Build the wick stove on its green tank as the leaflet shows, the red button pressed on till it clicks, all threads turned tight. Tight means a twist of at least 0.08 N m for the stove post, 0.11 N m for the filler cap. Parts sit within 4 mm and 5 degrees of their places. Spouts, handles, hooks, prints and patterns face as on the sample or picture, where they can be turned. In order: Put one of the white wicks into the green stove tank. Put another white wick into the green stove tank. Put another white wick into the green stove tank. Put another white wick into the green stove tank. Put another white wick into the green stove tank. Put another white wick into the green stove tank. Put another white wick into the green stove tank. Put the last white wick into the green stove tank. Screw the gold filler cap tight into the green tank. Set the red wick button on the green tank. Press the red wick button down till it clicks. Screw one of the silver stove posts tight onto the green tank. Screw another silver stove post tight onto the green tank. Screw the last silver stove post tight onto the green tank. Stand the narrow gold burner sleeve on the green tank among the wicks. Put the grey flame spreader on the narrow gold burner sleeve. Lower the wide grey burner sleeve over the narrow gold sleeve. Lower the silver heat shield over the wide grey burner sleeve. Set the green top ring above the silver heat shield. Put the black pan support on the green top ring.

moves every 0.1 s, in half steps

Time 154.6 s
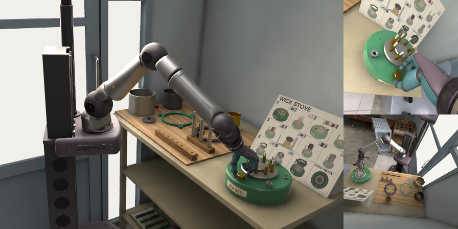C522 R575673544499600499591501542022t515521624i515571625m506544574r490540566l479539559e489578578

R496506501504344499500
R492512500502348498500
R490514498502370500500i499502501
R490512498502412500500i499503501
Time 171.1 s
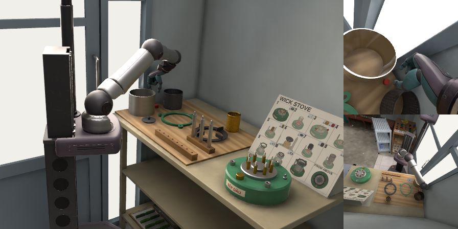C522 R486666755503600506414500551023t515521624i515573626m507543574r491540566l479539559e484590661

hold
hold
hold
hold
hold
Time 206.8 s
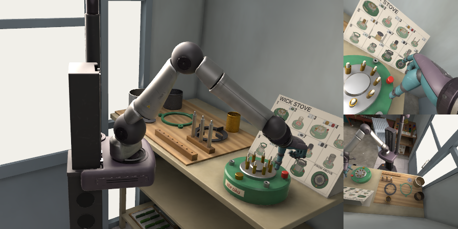C522 R616658547514597520582477553072t515488623i516605624m506544574r490540566l479539560e516567529

hold
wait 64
R493486507500498500500t500509502i500488502
R485472515498496500500t500514502i500482502
R467460540496490501500t500514501
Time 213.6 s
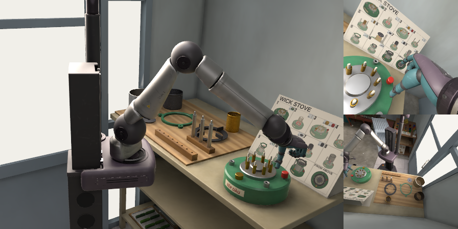C522 R616657548514597520581477554060t515494624i516595626m506544574r490540566l479539560e515566530

R446460565495486503500i500489500
R429466590495482503500i500490500
R418476604493480505500i500489500
R413482611493478505500t499502498i499489500
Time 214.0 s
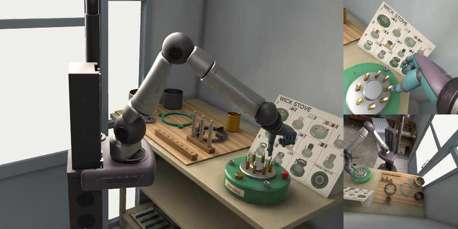C522 R608651557511598519578480560044t516504626i516582626m506544574r490540566l479539560e507560536

R410488613491478504500t499508499i499488499
R408490612491478502500t500511500i500494500
R408492612491478502500t500511500i500495500
R408492612493478503500t500511500
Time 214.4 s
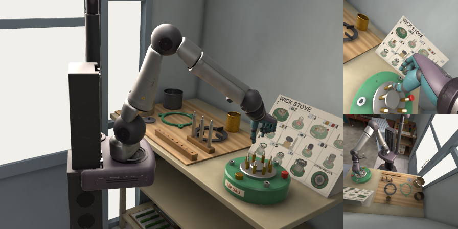C522 R592649577507599515569485570028t515514624i515571626m506544574r490540566l479539560e498556543

R410492613493478503500t500511500
R410492613493478503500t500501500i500496499
R410492613491478502500t501508498i501488497m500500498r500500498l500500498
R408492612491478502500t500502499i500497499m500500499r500500499l501500500
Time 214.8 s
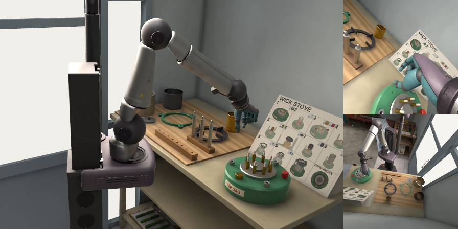C522 R578648595504599511561489579018t515521624i515565625m506544574r490540566l478539560e490553548

R408492612491478502500t501512498i501492498m500500498r500500498l500500498
R408496612491478502500t499501501i499507502m500500501r500500501l500500501
R411500609491480502500t500502500i500499500r500500501l500501500
R419512600494482501500t499496501i499507501m500500502l500500501
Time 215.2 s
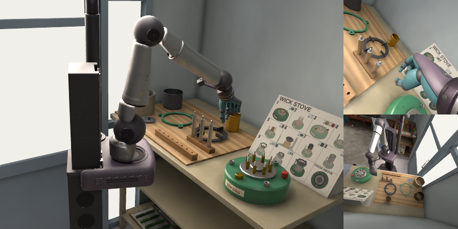C522 R564647613502600506551494586012t515527624i515564625m506543573r490540566l478539559e484552551

R428522586494484501500t500498501
R449530559496486501500
R471534535
R487526516l501500500
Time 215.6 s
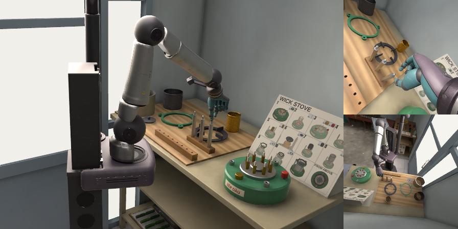C522 R555650625501600503544497590015t515525625i515568625m506544574r490540566l478539560e485552553

hold
hold
hold
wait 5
R499502496
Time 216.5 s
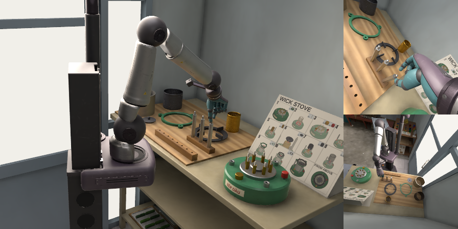C522 R554652625501600503543497590015t515525625i515568625m506544574r490540566l479539560e487553553

hold
hold
R499500496
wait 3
R498512498
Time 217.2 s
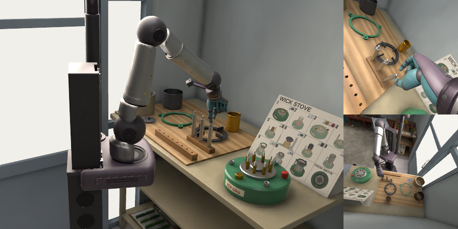C522 R554652625501600503543497590015t515525625i515568625m506544574r490540566l479539560e487552553

R498524498
R496540497500500498500
R496546497
R496542497
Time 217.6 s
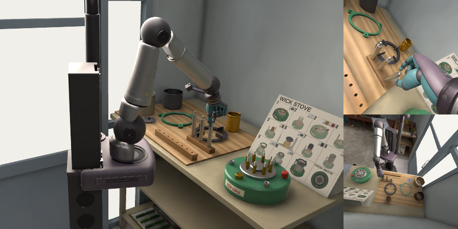C522 R554658625501600503543496590015t515525625i515568625m506544574r490540566l479539560e490553553

R496532497
hold
hold
hold
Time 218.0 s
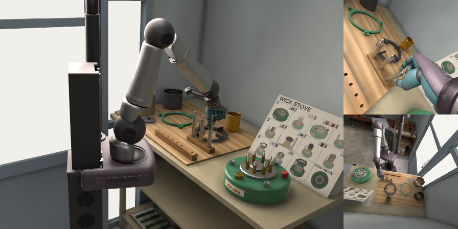C522 R554661625502600503544496590015t515525625i515568625m506544574r490540566l479539560e493554553

R498502500
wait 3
Rt500506500i500497501
hold
Rt500506499i500496500
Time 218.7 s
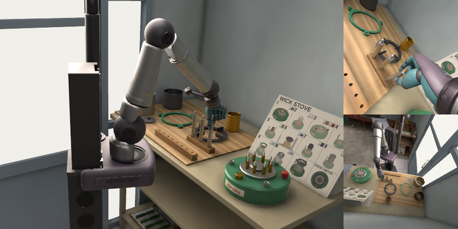C522 R554661625502600503543496590010t515530625i515566626m506544574r490540566l479539560e493554553

Rt500506500i500493500
Rt500505500i501493500
hold
Rt500504498i501495498
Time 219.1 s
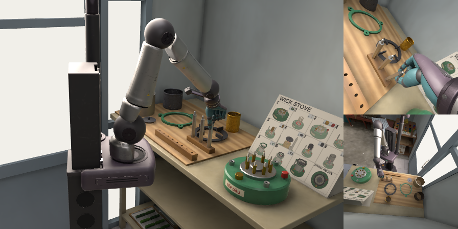C522 R554661625502600503543496590005t515533625i516561626m506544574r490540566l479539560e493554553

Rt501511496i501488496m500500497r500500498l500500498
Rt502519493i503482493r500500497
Rt502520492i503481492m500500497l501500497
Rt502521492i503481492m500500497r500500497
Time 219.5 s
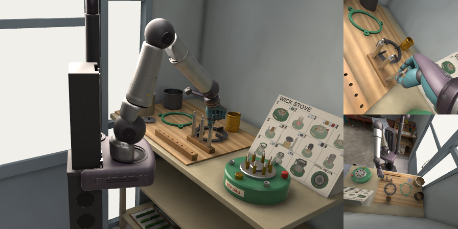C522 R554661625502600503543496590003t515534624i516560625m506544572r490540564l479539557e493554553

Rt502520493m500500497r500500497l501501497
Rm500500497
Rm500500497r500500497l500500498
Rm500500497l500500498
Rm500500497r500501497l500500498
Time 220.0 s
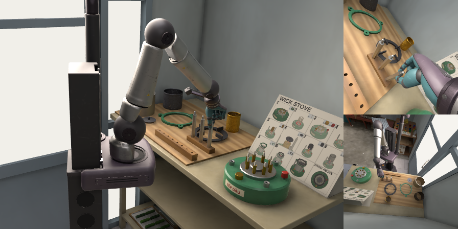C522 R554661625502600503543496590003t515534624i516560625m507544567r490540560l479540554e493554553

hold
R498492498m500500497r500501498l500501498
R498476498
R501450494500496500500t503520493m500501498r499501499
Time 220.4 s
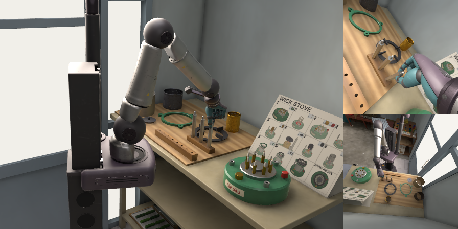C522 R554659625502600503543496590003t515534624i516560625m507544564r490541557l479541552e492554553

R504420489500492500500
R512400472500484500500
R523394445500478500500m500500499r500501499l500501499
R535404417500474500500
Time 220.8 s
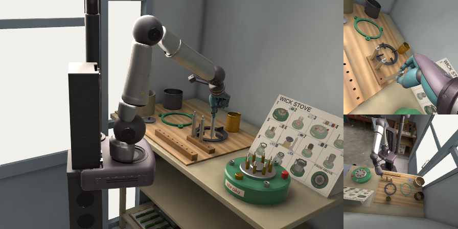C522 R556644620502600503535496593003t515534624i516560625m507545563r490542556l478541551e484552552

R545422395500472500500
R552440380500470500500
R556456372500470500500
R559466367502470500500
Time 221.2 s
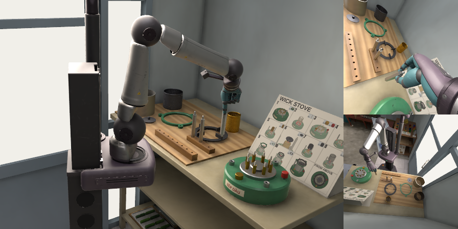C522 R565634602501600504520496598003t515534624i516560625m507545562r490542556l478542551e483552550

R559472367502470500500
R559474365500470500500
R559474365500470500500
R559474365500470502500
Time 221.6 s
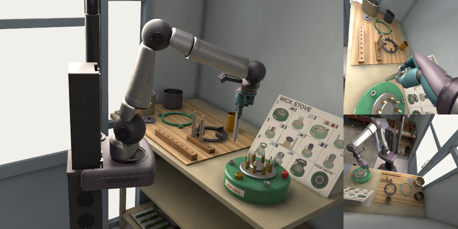C522 R574630582501600504504496600003t515534624i516560625m507545562r490542556l478542551e491554546

R559474365500470502500
R559476367500470502500
R559476367500470500500e582538457
R559480367500472500500
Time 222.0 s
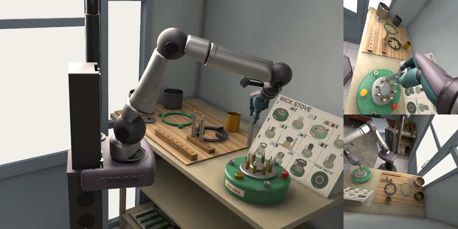C522 R584625560500600505487495599003t515534624i516560625m507545562r490542556l478542551e504559539

R559486367500472500500
R556506372500472500500
R550532381500472500500
R541560404500472500500
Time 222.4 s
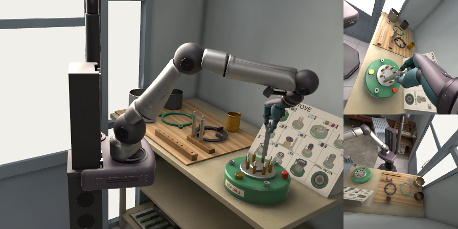C522 R592626543499600505474495596003t515534624i516560625m507545562r490542556l478542551e518568531

R530586431500474500500
R519590457500478500500
R509578477500484500500
R502554492498490500500
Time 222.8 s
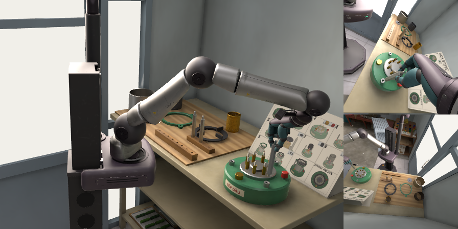C522 R597640533498600505461494592003t515534624i516560625m507545562r490542556l478542551e527577526

R498530498
hold
hold
hold
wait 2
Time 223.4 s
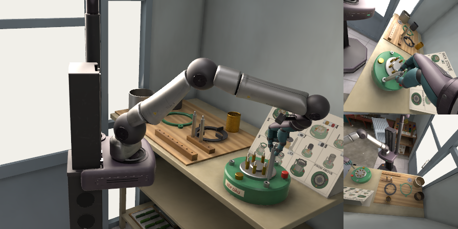C522 R597642533498600504460495591003t515534624i516560625m507545562r490542556l478542551e528578525

hold
hold
hold
R495500503
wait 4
R495506503
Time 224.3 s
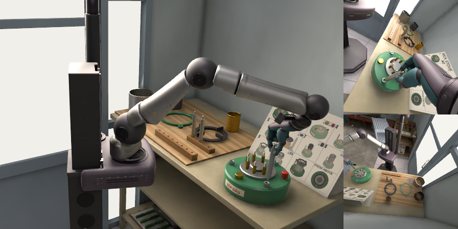C522 R596642533498600504460495591003t515534624i516560625m507545562r490542556l478542551e528577526

R493514503
R493520503
R494522501
R496520501
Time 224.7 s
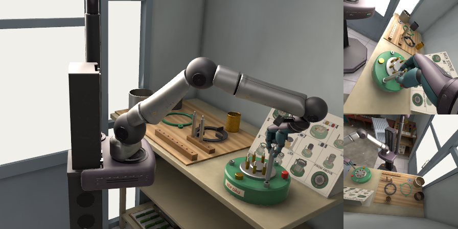C522 R596645534498600504460495591003t515534624i516560625m507545562r490542556l478542551e527577525

R498516500
R498512500
hold
R498504502
hold
